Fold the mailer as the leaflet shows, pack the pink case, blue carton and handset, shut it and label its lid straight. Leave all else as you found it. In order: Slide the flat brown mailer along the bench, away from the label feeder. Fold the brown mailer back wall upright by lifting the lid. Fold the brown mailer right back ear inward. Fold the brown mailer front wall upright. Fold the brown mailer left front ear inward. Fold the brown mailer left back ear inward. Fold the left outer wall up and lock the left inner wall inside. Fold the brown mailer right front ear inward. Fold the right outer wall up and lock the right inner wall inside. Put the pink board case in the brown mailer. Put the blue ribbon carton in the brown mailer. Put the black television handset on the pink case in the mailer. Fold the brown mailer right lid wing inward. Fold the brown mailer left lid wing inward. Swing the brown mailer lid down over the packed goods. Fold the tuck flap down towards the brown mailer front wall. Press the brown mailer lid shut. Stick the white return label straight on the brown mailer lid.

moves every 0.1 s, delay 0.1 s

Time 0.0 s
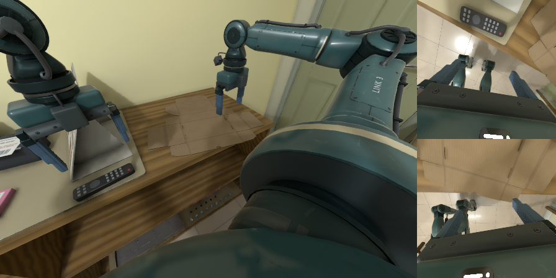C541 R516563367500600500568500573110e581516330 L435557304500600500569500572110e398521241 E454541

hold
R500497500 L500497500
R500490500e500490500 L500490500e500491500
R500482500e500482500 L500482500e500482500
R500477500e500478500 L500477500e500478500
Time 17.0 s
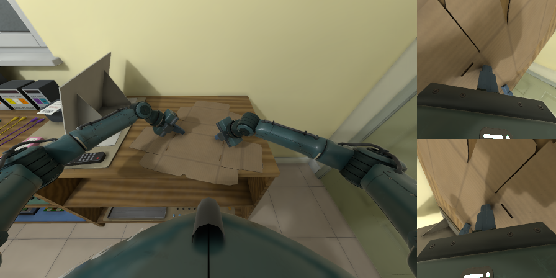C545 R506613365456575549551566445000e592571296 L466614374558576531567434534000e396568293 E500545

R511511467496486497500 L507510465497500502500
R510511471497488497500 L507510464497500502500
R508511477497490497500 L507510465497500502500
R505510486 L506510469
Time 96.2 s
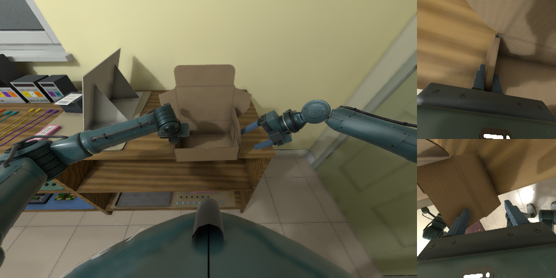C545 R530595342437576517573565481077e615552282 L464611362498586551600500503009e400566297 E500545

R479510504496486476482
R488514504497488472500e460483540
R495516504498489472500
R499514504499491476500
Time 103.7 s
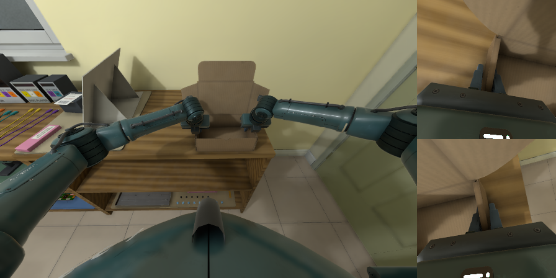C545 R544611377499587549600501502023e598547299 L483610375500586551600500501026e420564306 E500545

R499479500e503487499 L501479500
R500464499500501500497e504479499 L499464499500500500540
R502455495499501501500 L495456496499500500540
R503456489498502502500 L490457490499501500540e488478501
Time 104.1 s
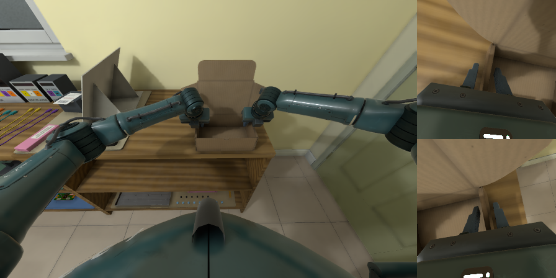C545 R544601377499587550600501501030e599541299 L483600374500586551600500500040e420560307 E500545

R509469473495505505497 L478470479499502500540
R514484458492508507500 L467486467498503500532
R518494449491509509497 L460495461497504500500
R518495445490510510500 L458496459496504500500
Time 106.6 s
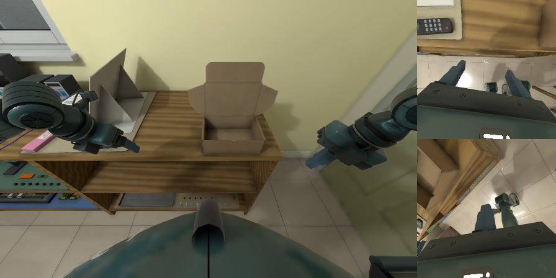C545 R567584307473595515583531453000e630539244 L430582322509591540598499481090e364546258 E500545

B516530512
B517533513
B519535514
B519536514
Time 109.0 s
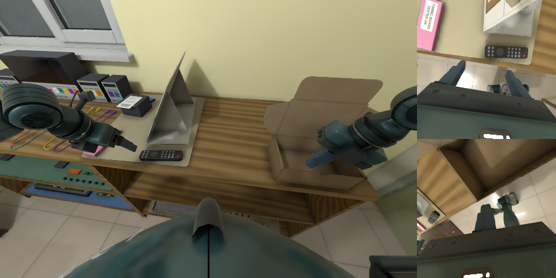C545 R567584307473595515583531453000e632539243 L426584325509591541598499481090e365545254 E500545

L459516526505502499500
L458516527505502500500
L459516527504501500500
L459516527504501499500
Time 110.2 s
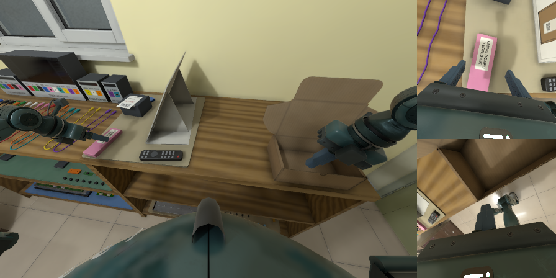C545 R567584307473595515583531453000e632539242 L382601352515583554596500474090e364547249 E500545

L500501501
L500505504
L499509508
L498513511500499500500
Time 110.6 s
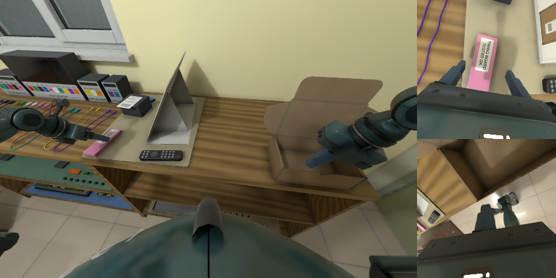C545 R567584307473595515583531453000e632539243 L382603354514583554597500474090e364548251 E500545

L498515511
L499516508
L500515506
L500513503
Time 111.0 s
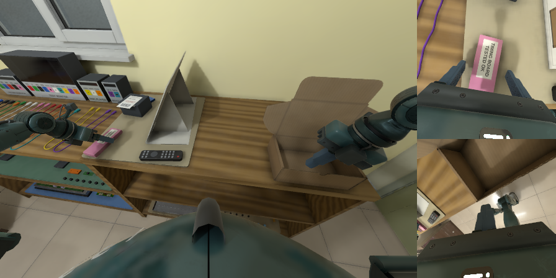C545 R567584307473595515583531453000e632539242 L382609358514583554597500475090e365551254 E500545

L500510502500500500496
L501505501
hold
L500500500500500500496
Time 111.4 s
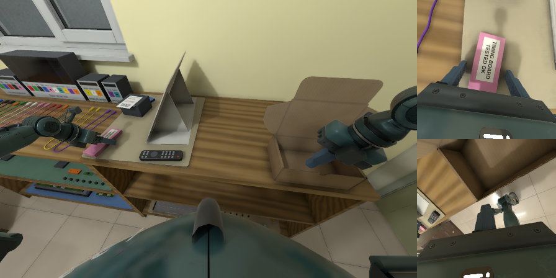C545 R567584307473595515583531453000e632539242 L382612359514583554597500475086e366553256 E500545

hold
L500500500500500500496
hold
L500500500500500500496
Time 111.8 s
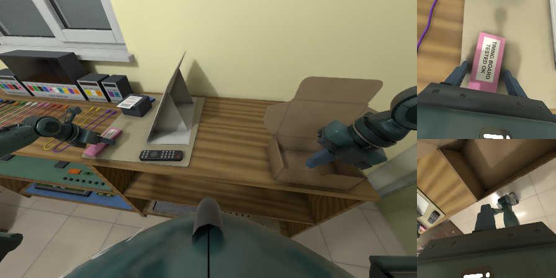C545 R567584307473595515583531453000e632539243 L382612359514583554597500475078e366553256 E500545

hold
L500500500500499500496
hold
L500500500500500500496
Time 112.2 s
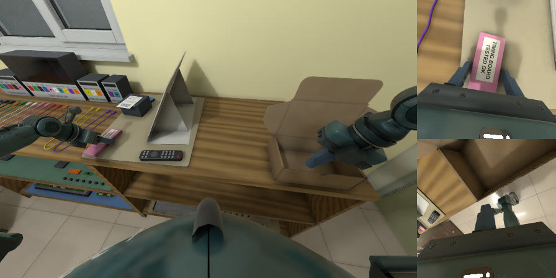C545 R567584307473595515583531453000e632539243 L382612359514583554597500476070e366553256 E500545

hold
L500499500500500500496
hold
L500500500500500500496
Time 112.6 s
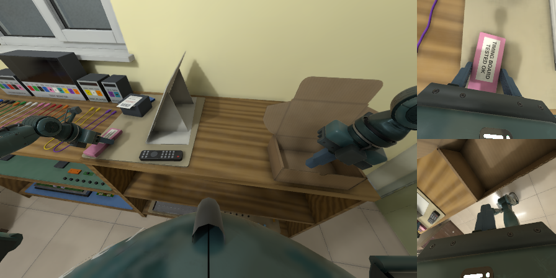C545 R567584307473595515583531453000e632539243 L382612359514583554597500475062e366553256 E500545

hold
L500500500500500500496
hold
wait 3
L500486500
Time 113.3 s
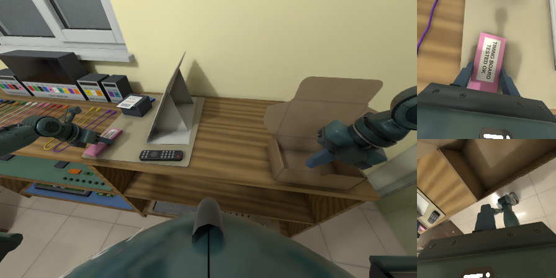C545 R567584307473595515583531453000e632539243 L382612359514583554597500475058e366553256 E500545

L503473498500501500500
L516470491499503500500
L531476483497504500500
L540481477496505500500
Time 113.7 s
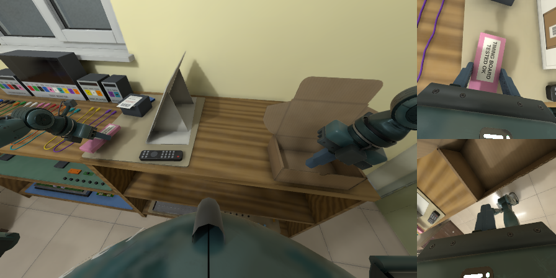C545 R567584307473595515583531453000e632539243 L385603357515583553596500473058e365550254 E500545

L545486474496507500500e498491496
L547487473496507501500
L547488473495507501500
L547488472495507500500
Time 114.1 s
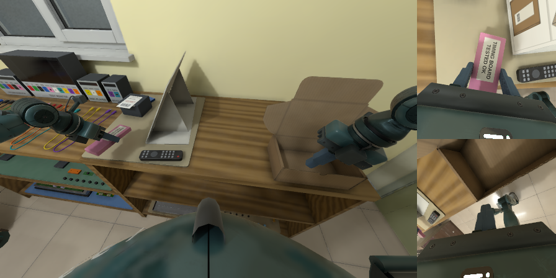C545 R567583307473595515583531453000e632539243 L404596346518586547594499465058e364546252 E500545

L547487473495507500500
L547488473495507500500
L548488473496507500500
L548487473496507500500
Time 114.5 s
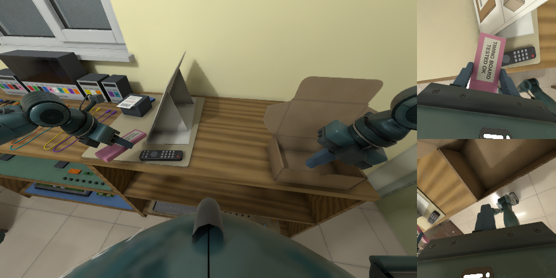C545 R567583307473595515583531453000e632539243 L428590332522590537589497454058e366548257 E500545

L547488473495507500500
L547488474495507500500e512503531
L545488474496506500500
L539489477496506500500
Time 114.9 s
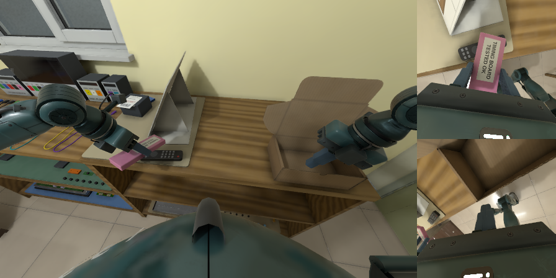C545 R567583307473595515583531453000e632539243 L446585322525592530584494447058e370549267 E500545

L530492483497505500500
L516496491
L505499497
hold
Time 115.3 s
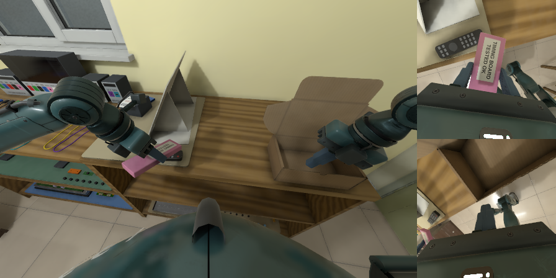C545 R567583307473595515583531453000e632539243 L459582314526593524581492442058e376550278 E500545

hold
hold
B499497499
B499492497
B498486494
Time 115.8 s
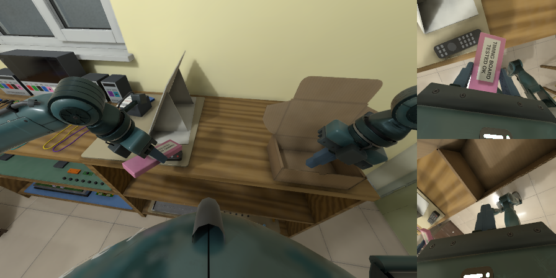C545 R568583307473595515583531453000e632539243 L459582314527593524581492442058e376550278 E500545

B498481492
B497476490
B496472489
B495469488
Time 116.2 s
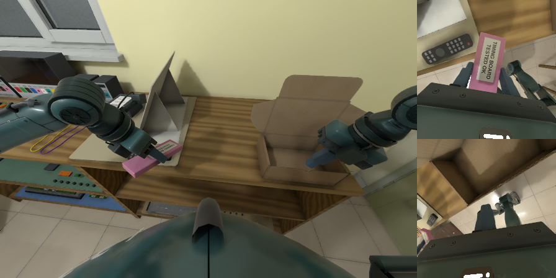C545 R568583307473595515583531453000e630539243 L459582314527593524581492442058e374550277 E500545

B495467487
B495466486
B495465485
B495465485
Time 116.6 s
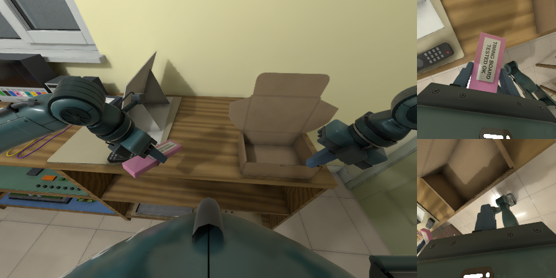C545 R567583307473595515583531453000e630539244 L459582314527593524581492442058e374550277 E500545

B495467486
B496469487
B496472489
B497476490
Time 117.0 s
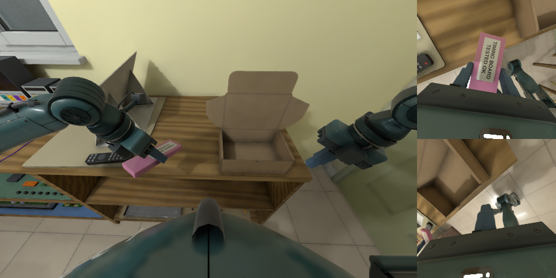C545 R567583307473595515583531453000e630539243 L459582314527593524581492442058e374550278 E500545

B497480492
B498485494
B499491496
B500496498
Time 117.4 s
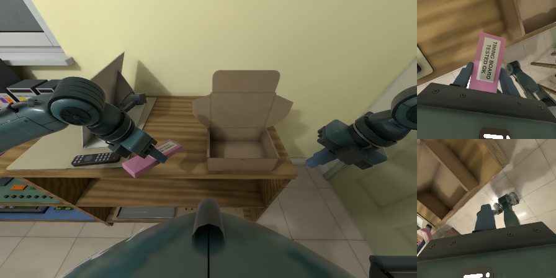C545 R567583307473595515583531453000e631539243 L459582314527593524581492442058e375550278 E500545

hold
hold
hold
hold
L512501505501507499500
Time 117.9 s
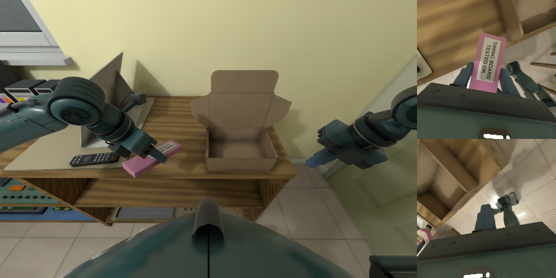C545 R567583307473595515583531453000e632539243 L459582314527593524581492442058e376550278 E500545

L525502511503514497500
L535503517504520496500
L542504520505525495500
L545504521505527495500
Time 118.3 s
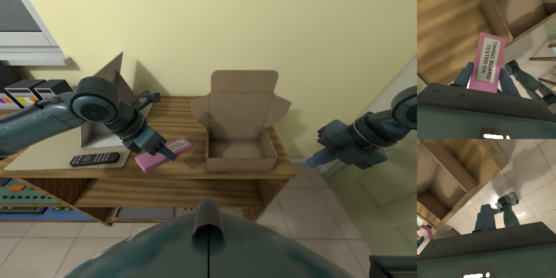C545 R567583307473595515583531453000e632539243 L469583319534591522568492427058e381553284 E500545

L545504520505527495500
L546504520505526494500
L546504520505526494500
L545505521505524495500
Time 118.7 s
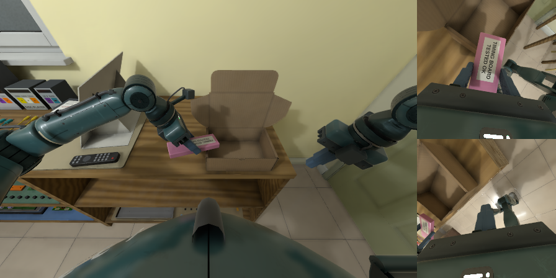C545 R567583307473595515583531453000e632539243 L491585329550586509528494404058e399559299 E500545

L546506520505520496500
L548507519504514497500e543501519
L547507518502508498500
L541507516
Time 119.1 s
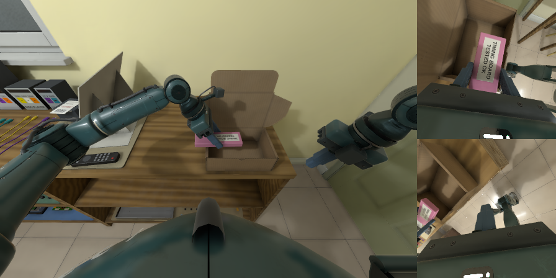C545 R567583307473595515583531453000e632539243 L509587337555583500502499400058e414560305 E500545

L532506512
L517503506
L505501502
hold
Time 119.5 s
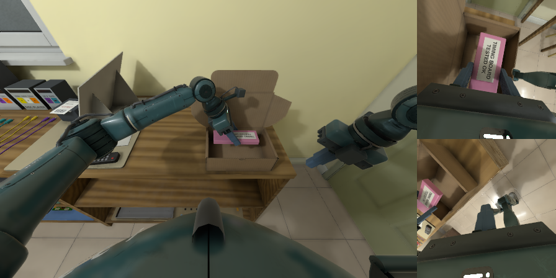C545 R567583307473595515583531453000e632539243 L523590342556583499499500400058e427560309 E500545

L500500500500500500500
L500501500
L500507500
L499515500
L500523500
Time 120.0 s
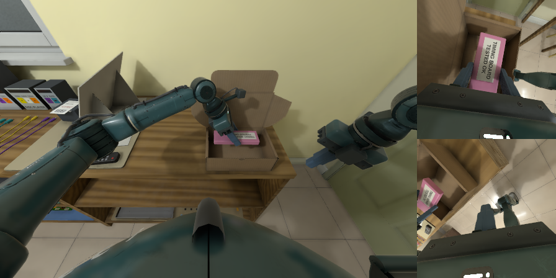C545 R567583307473595515583531453000e632539243 L523592342556583500499500400058e427561309 E500545

L500528500
L500530500
L500530500
L500526500
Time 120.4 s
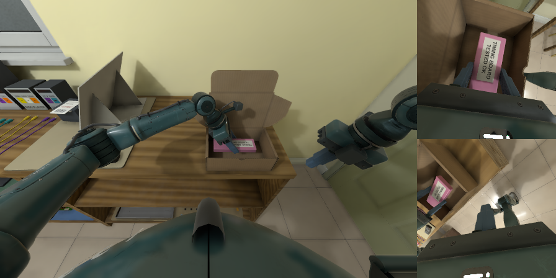C545 R567583307473595515583531453000e632539243 L523603342556583499499500400058e427567307 E500545

L500520500
L500513499e500503499
L500509499500500500515
hold
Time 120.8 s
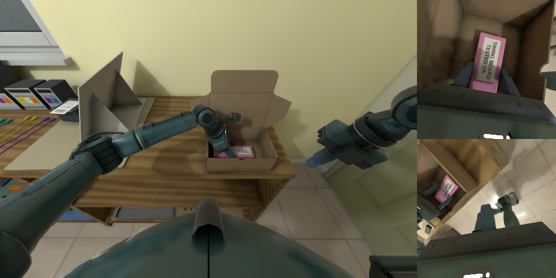C545 R567583307473595515583531453000e632539243 L523613342556583499499500400058e428571305 E500545

hold
L500500500
hold
hold
L500485500
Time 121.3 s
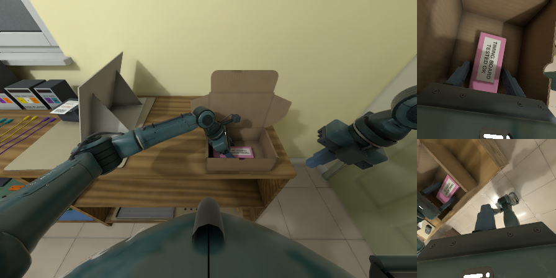C545 R567583307473595515583531453000e632539243 L523613342556583500500500400073e428571305 E500545

L499468500
L498454500
L494449498
L480457493
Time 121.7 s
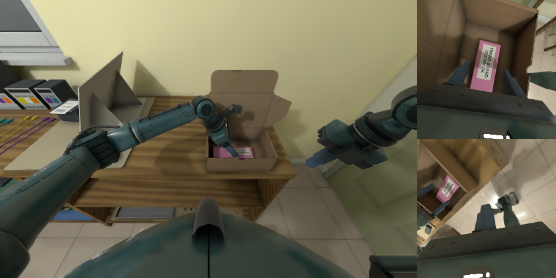C545 R567583307473595515583531453000e632539243 L522598342556583500500500400073e426563308 E500545

L465470488e465487495
L453481483498495501500e454491488
L447488479496490502500e450494482
L445491477494483503500
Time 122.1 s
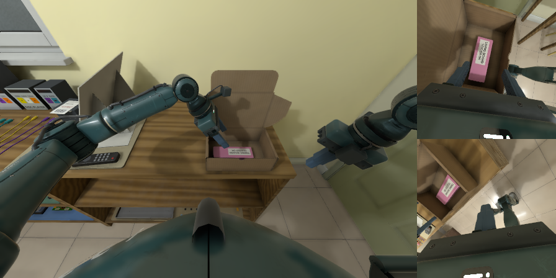C545 R567583307473595515583531453000e632539242 L509587337555583501503499400073e413560305 E500545

L444491476491476505500
L445491476490473506500
L445491476490472506500
L444491475490471506500
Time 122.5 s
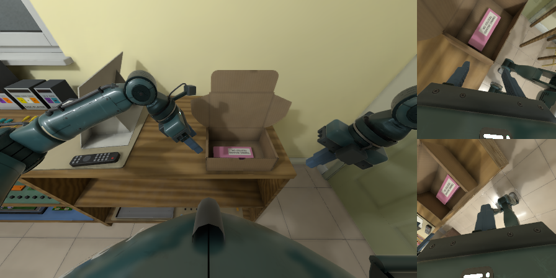C545 R567583307473595515583531453000e632539243 L485582326548587509535490407073e392556294 E500545

L444491475490471506500
L445491476489471506500
L445490476489471506500
L445490476490472506500
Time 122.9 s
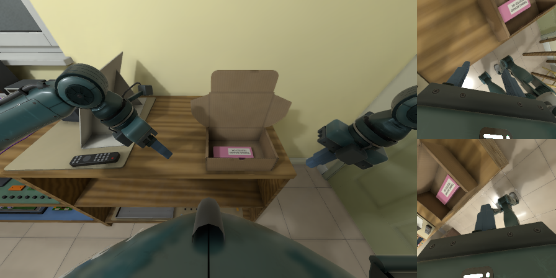C545 R567583307473595515583531453000e632539243 L460578315536592514572482433073e376550278 E500545

L446491476490473505500
L454493479491476504500
L465494484493481504500
L480497492496490503500
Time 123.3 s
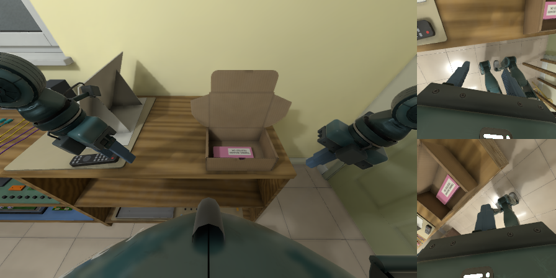C545 R567583307473595515583531453000e632539243 L438574305523596512593481470073e366543258 E500545

L494499498
hold
L500500500500500500500
L500500500
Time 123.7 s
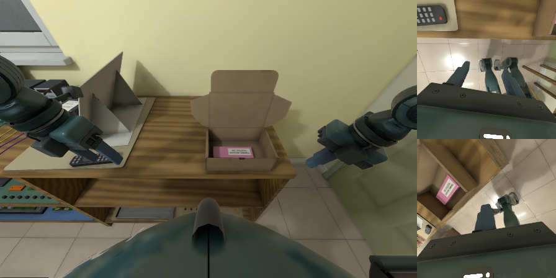C545 R567583307473595515583531453000e632539243 L433573303520597511596483479073e365542254 E500545

hold
B500501499
B499503497
B498506496
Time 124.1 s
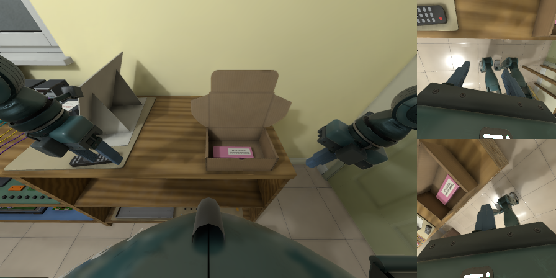C545 R567583307473595515583531453000e632539243 L433573303520597511596483479073e364542254 E500545

B496508494
B496509492
B495511490
B494514489
